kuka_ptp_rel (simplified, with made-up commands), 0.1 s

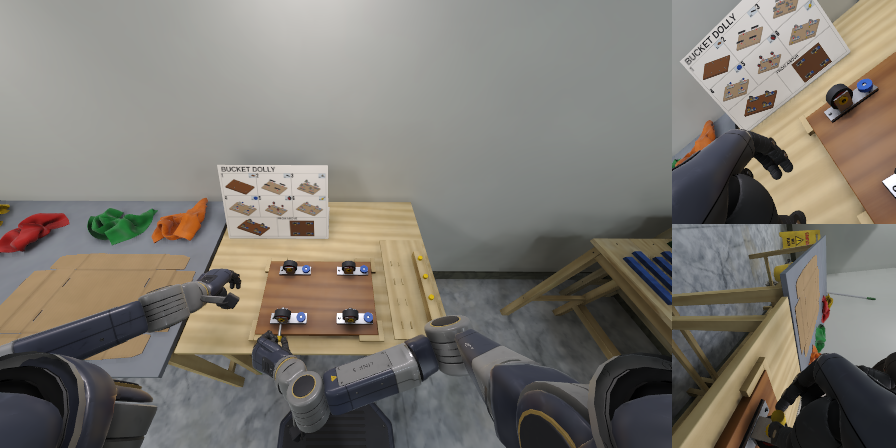R joints 3 28 -110 94 -27 -62 18, 272 162 86, 70 -1 -72, 1 100 0, 4, tips 14 32 124, 16 58 124, 6 45 63, -10 43 56, -22 42 51. L joints 87 81 -130 118 19 -39 70, 381 302 137, 0 0 -100, -100 0 0, 42, tips 15 -18 124, 24 -75 125, 6 -76 125, -10 -40 66, -21 -40 59. Torso joints 699. Base. Head 0 49. Camera 110 3 757, 66 0 -75, 0 -100 0

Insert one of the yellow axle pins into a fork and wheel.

R: PTP_REL {A1 -0.05, A2 -0.10, A3 -0.76, A4 -2.10, A5 -2.54, A6 1.69, A7 1.86}
R: GRIP(0.0)
L: GRIP(42.2)
